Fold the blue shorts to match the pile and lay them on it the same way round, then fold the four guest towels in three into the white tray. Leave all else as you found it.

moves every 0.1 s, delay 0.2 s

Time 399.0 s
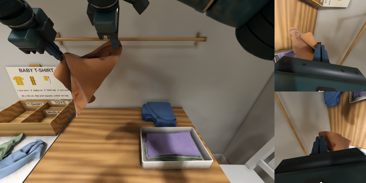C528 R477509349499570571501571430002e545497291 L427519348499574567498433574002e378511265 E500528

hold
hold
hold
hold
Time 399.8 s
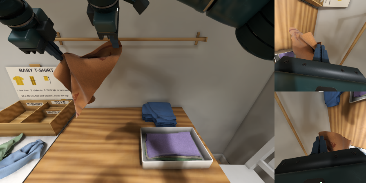C528 R477509349499570571501571430002e545497291 L427519348499574567498433574002e378511265 E500528

L501502500500501499500
R498498501 L503512500501505495500
R496496501 L505523501502510490500
R494495501 L505528501502512488500
R495496501 L507529501502513487500
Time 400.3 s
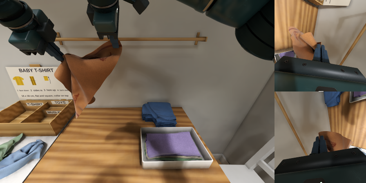C528 R477509349499571571501571430002e544497291 L428522348505574568499432574002e375516263 E500528

R496496501 L510527500503513487500
R496496500 L511526500503512487500
R496497500 L515526500503512488500e491518489
R496498500 L521527501503513488500
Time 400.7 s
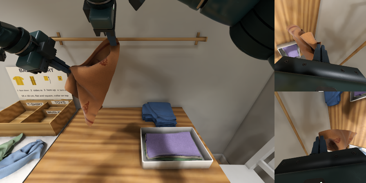C528 R475507350499571571501571429002e541497290 L431534349531567567499430571002e368528259 E500528

R496498500 L528527500504514488500
R496497500 L532527500504514487500
L528520499504514487500
R499498500 L522513499504513488510
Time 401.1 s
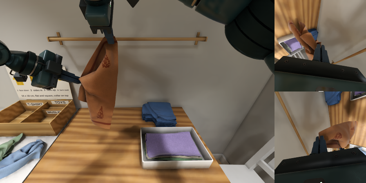C528 R473506350499570571501571430002e539496289 L441545349554557562499426568002e366534257 E500528

L511506500503508493508
L503502500
hold
L500500499500500500510
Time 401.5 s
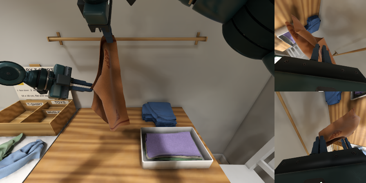C528 R472505350499570571501571430002e538496289 L448550349569545556499423564010e366538258 E500528

hold
L499500500500500500520
L498500499
L497500498500501500522
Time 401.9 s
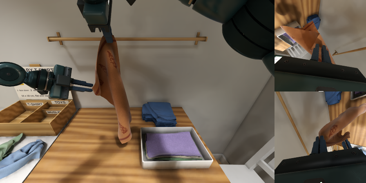C528 R472505350499570571501571430002e538496289 L448550349570545556499423564010e366538258 E500528

L494500495501503498500
L490501492503505496508
L483504487504506495500
L476506482504506495500
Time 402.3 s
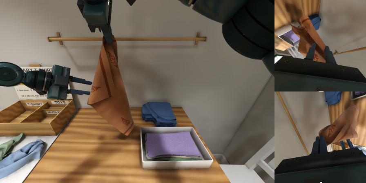C528 R472505350499570571501571430002e538496289 L446550348572543554499422563034e365540255 E500528

L470508478504507495500
L470508477504506496500
L480505485503504497500
L493502494
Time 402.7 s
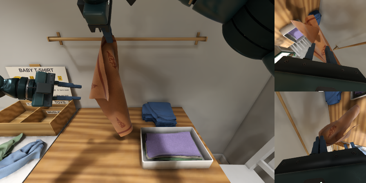C528 R472505350499570571501571430002e538496289 L436553340579535550499419559034e362545242 E500528

hold
hold
hold
hold
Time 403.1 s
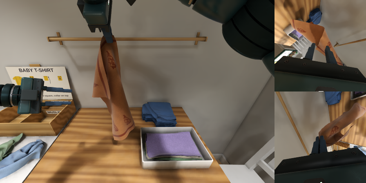C528 R472505350499570571501571430002e538496289 L432554337581532549499418557034e361546240 E500528

hold
hold
hold
hold
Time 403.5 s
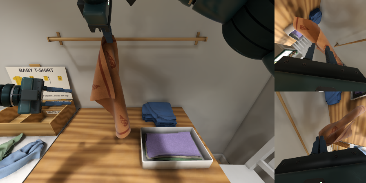C528 R472505350499570571501571430002e538496289 L432554337581533549499418557034e362546240 E500528

hold
hold
hold
hold
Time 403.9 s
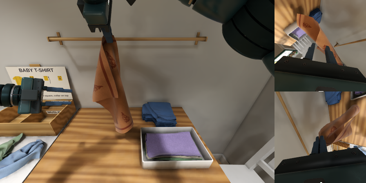C528 R472505350499570571501571430002e538496289 L432554337581533549499418557034e362546240 E500528

hold
hold
hold
hold
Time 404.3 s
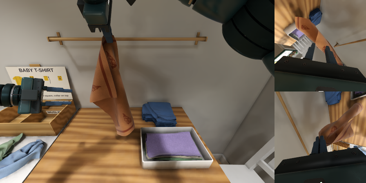C528 R472505350499570571501571430002e538496289 L432554337581532549499418557034e362546240 E500528

hold
hold
hold
hold
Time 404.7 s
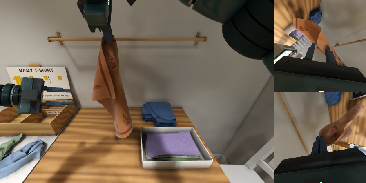C528 R472505350499570571501571430002e538496289 L432554337581533549499418557034e362546240 E500528

hold
hold
hold
hold
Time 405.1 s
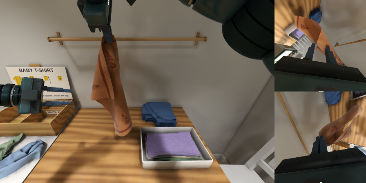C528 R472505350499570571501571430002e538496289 L432554337581533549499418557034e362546240 E500528

hold
hold
hold
hold
